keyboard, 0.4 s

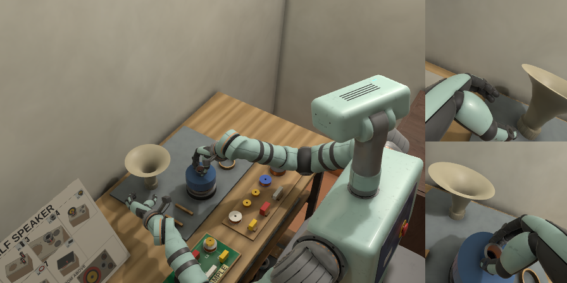R -52 1119 1017, -24 96 -14, -50 0 86, 25, tips 13 20 104, 18 57 105, 4 60 105. L -229 1163 944, 8 38 92, 100 0 -8, 53, tips 12 -6 105, 18 -72 105, 4 -72 105. Base. Camera 1236, -1 70 72, 100 1 0

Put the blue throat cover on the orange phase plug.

R> f10 x15 L> x1
